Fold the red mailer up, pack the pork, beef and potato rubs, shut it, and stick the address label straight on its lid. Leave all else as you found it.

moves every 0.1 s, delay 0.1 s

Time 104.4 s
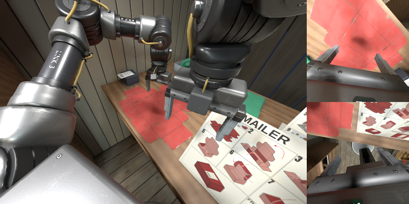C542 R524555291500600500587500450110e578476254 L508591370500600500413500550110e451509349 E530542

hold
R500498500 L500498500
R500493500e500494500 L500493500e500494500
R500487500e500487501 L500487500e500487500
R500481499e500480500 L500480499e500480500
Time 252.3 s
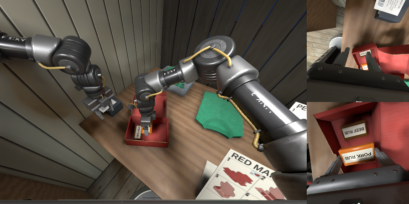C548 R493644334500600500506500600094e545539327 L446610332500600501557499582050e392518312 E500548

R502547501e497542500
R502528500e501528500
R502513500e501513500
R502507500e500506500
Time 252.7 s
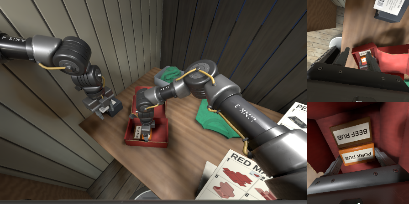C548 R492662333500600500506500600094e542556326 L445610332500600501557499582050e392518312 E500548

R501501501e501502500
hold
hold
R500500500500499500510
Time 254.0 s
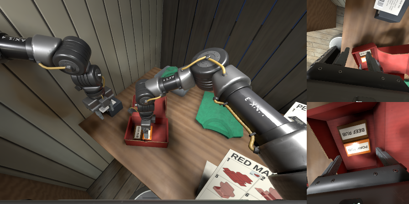C548 R493642334500600501506499600104e546539327 L445610332500600501557499582050e392518312 E500548

R538459501499512500500e543470502
R551468502499515500500e553475501
R557473502500517500500e557479498
R560473501500518500500e561480494
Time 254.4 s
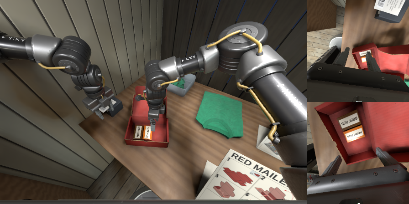C548 R509626334500600500522500597104e567528327 L445610332500600501557499582050e392518312 E500548

R561472501499518500500e562480489
R562472501499518500500e562481484
R562473501500518499500e560483480
R561474502500518499500e556484476
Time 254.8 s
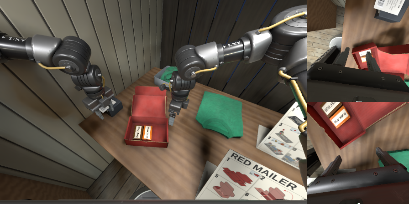C548 R531615335500600500544500590104e586522323 L445610332500600501557499582050e392518312 E500548

R559475501499517500500e551484473
R561479501499518500500e548480468
R564483501500519500500e547485466
R565488501500519499500e547495466
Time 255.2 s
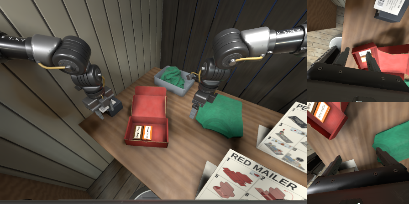C548 R557605336500600500566500575104e609514312 L445610332500600501557499582050e391518312 E500548

R568490502500520499500e545502466
R566492502500519500500e539505467
R563492502500519500500e535506468
R564492502500519499500e528500468
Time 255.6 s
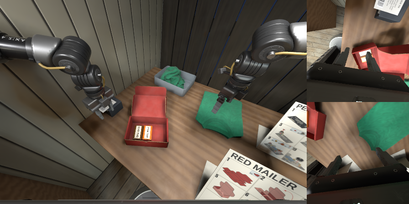C548 R588600336499600500586501551104e632515293 L445610332500600501557499582050e391518312 E500548

R564491502500519499500e522497470
R563491502500519499500e520501474
R562491502500518499500e517504478
R559493502500517499500e513505483
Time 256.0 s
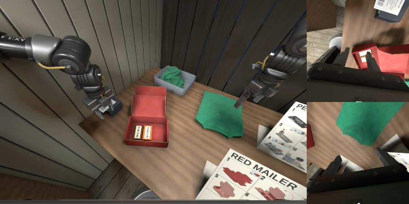C548 R615597337499600500597501526104e641515282 L445610332500600501557499582050e392518312 E500548

R554494502500516499500e509504488
R537495502500511499500
R521496502500506499500
R508497501
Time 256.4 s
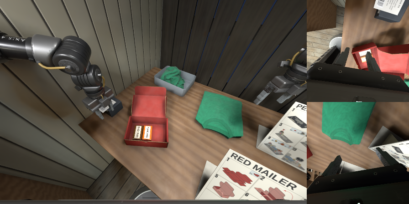C548 R632595337499600500600501507104e643517278 L445610332500600501557499582050e391518312 E500548

hold
hold
hold
hold
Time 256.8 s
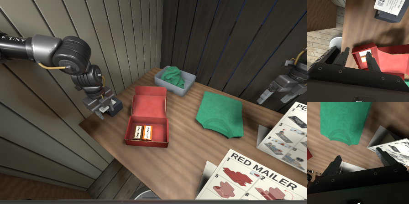C548 R635594338500600500600500505104e644517278 L445610332500600501557499582050e392518312 E500548

hold
hold
R499500501
hold
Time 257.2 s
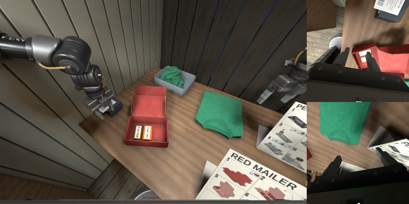C548 R635594338500600500600500506104e644517278 L445610332500600501557499582050e392518312 E500548

hold
hold
B500500497
B500500489
B500500476
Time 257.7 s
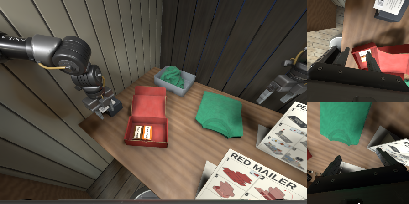C548 R635594338500600500600500506104e643517279 L445610332500600501557499582050e391518312 E500548

R501500499500501500500 L502500500 B500500462
R503501498 B500500450
L503499500 B500500442
B500500435
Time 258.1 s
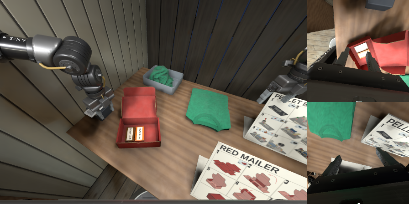C548 R635594338500600500600500505104e644517278 L446610332500600501557499582050e392519312 E500548

R500499499 B500500429
B500500424
B500500424
R501500499 B500500425
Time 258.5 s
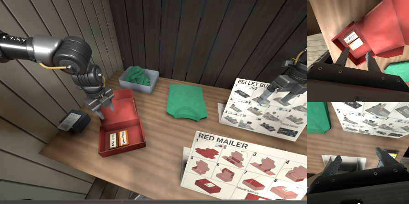C548 R635594337500600500600500505104e642517282 L446610332500600501557499582050e389518309 E500548

B500500428
B500500434
B500500441
R498499500 B500500451
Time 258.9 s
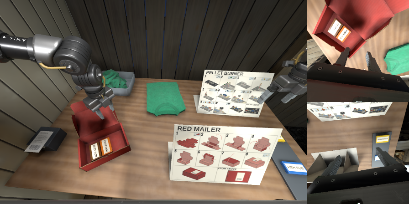C548 R635594337500600500600500505104e642517281 L446610332500600501557499582050e389518310 E500548

R498499501 B500500462
B500500474
R498499501 B500500486
R497499501 L498500499
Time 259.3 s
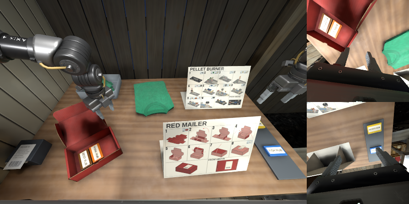C548 R635594338500600500600500505104e643517279 L446610332500600501557499582050e391518312 E500548

hold
hold
R500500500
hold
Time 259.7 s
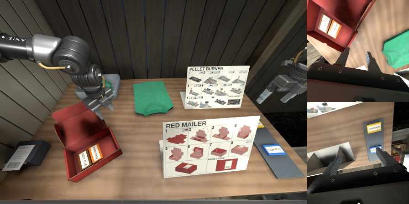C548 R635594338500600500600500505104e644517279 L446610332500600501557499582050e392518312 E500548

hold
hold
hold
R502502501500500500506
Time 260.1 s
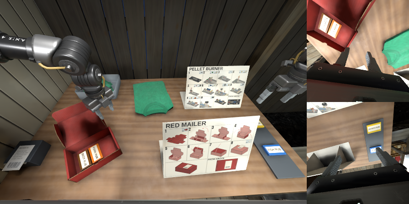C548 R635594338500600500600500505104e643517279 L445610332500600501557499582050e391518312 E500548

R516518505
R531535511
R540544514
R541546515
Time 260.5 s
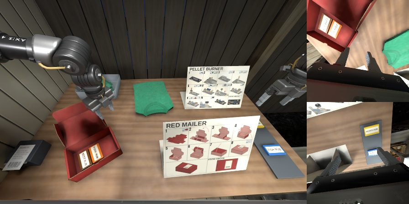C548 R643603341500600499600500505110e644521281 L446610332500600501557499582050e392518313 E500548

R540545514e498531517
R538544513e495536521
R533546511e494539520
R526549510e492543521
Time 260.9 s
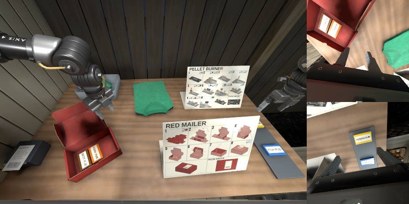C548 R661625347500600499600500505110e641537292 L446610332500600501557499582050e392518312 E500548

R515550506e494540515
R506547502e495533509
R500532500e497523503
R499517500
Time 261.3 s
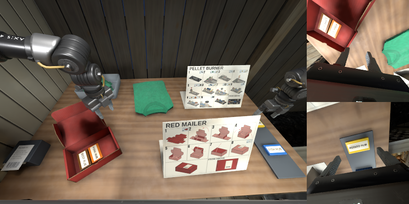C548 R664642348500600499600500505110e638549296 L445609332500600501557499582050e391518312 E500548

R500507499
hold
R500500500
hold
hold
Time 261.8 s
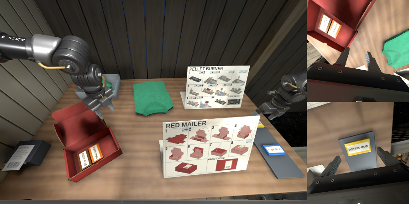C548 R665645348500600500600500505110e638553297 L446609332500600501557499582050e392518312 E500548

hold
hold
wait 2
R500514499
R500528499
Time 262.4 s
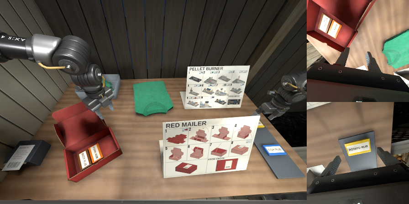C548 R665645348500600500600500505110e638553297 L446609332500600501557499582050e392518312 E500548

R500534499
R500530500
R500520500
R500510500
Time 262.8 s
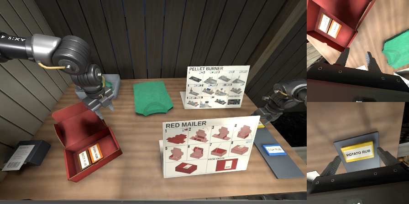C548 R665659348500600499600500505110e635563299 L445609332500600501557499582050e391518312 E500548

hold
hold
hold
hold
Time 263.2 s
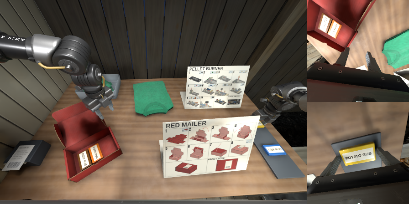C548 R665660348500600500600500505110e635564300 L446609332500600501557499582050e392518312 E500548

R500500500500500500479
hold
hold
hold
hold
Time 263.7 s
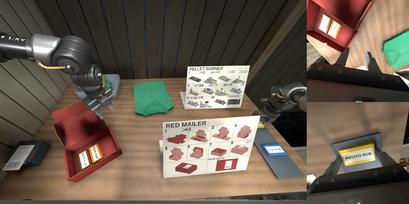C548 R665660348500600500600500505095e635564300 L446609332500600501557499582050e392518312 E500548

hold
R500495500500500500492
R500474500
R499451500
R498440499
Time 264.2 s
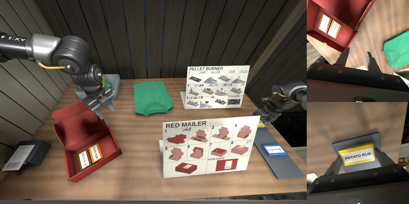C548 R665656348500600500600500505094e636561298 L445609332500600501557499582050e391518312 E500548

R495442497
R486445494e513463482
R475447491e515465476
R467448488e513467475
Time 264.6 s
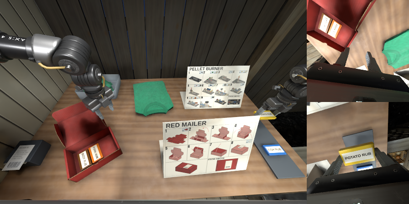C548 R662632347500600500600500505094e642545292 L446609332500600501557499582050e392518312 E500548

R464449486e508464478
R464452486e503465483
R465453487e500467486
R467457488e498470488
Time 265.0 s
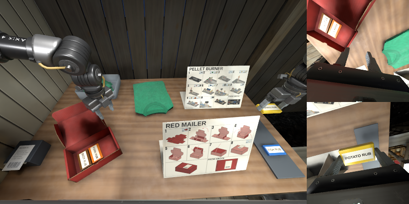C548 R648611342501600501600499505094e646531283 L445610332500600501557499582050e392518312 E500548

R470461489e495470491
R478472492e494475494
R488484495e496485496
R495494498
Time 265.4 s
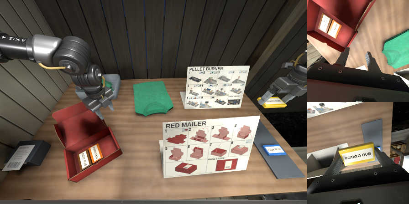C548 R637596338501600500600499505094e645519278 L446610332500600501557499582050e392518312 E500548

hold
R500500500
hold
hold
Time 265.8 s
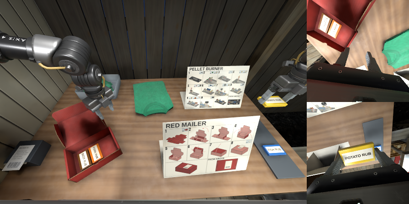C548 R635594337500600500600500505094e644518278 L445610332500600501557499582050e391518312 E500548

B500500503
B500500510
B500500522
R499500501 L499500500 B500500534
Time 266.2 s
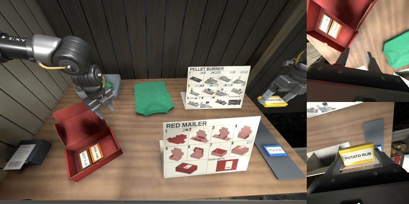C548 R635594337500600500600500505094e644518278 L445610332500600501557499582050e391518312 E500548

R497499501 B500500545
R497499501 L497500500 B500500554
L497500499 B500500562
R499499500 B500500569
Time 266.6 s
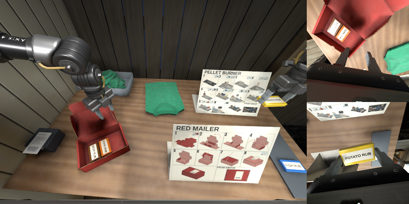C548 R635594338500600500600500505094e644518278 L445610332500600501557499582050e391518312 E500548

R499499500500499500500 B500500574
B500500577
B500500579
B500500579
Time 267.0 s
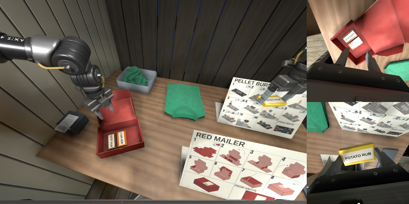C548 R635594338500600500600500506094e644517279 L445610332500600501557499582050e391518312 E500548

B500500575
L500500499 B500500572
B500500566
B500500560
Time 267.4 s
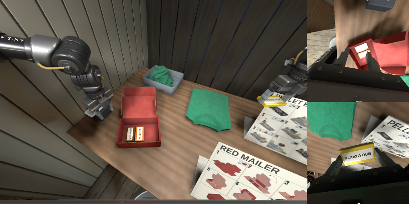C548 R635594338500600499600500506094e644517279 L445610332500600501557499582050e391518312 E500548

B500500551
B500500541
R501500499 L501499500 B500500530
R502500498 L502499500 B500500519
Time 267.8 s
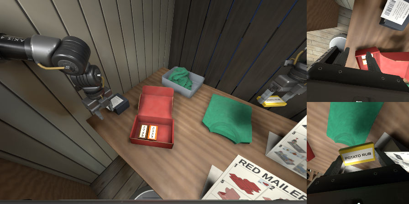C548 R635594338500600499600500506094e644517279 L445610332501600501557499582050e392518312 E500548

B500500508
R502500498501501500500 L502500500
hold
R500500500500500500500
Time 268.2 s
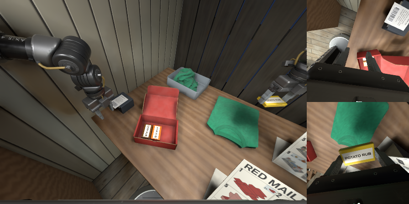C548 R635594337500600500600500505094e644518278 L446610332500600501557499582050e392518312 E500548

hold
R499499500
hold
hold
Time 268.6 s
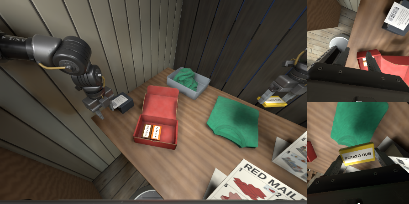C548 R635594337500600500600500505094e644518278 L446610332500600501557499582050e392518312 E500548

hold
R475504498500492500500
R449508498500483500500
R434509497500478500500e488494516
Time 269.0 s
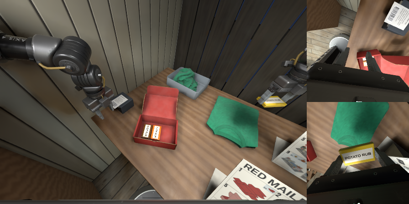C548 R632595337500600500600500509094e644518279 L445610332500600501557499582050e391519312 E500548

R431509497500477501500e484492520
R432509496500478501500e480493524
R437510496500479501500e477494527
R439510496500479501500e473494529
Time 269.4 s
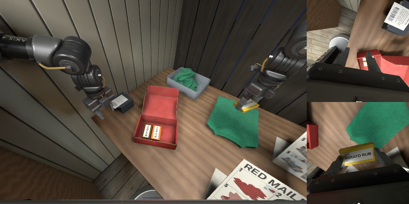C548 R605599336501600500592499540094e638515287 L446610332500600501557499582050e392519312 E500548

R438510497500479501500e468495532
R435513497500478500500e463497535
R434516497500478500500e458500537
R437522497500479501500e456506536
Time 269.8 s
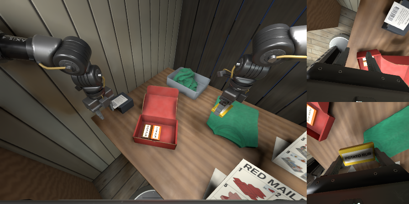C548 R579604334501600500576499565094e624513300 L445610332500600501557499582050e391519312 E500548

R442527497500481501500e455510534
R444531497500481501500
R443532497500481500500
R443532497500481500500
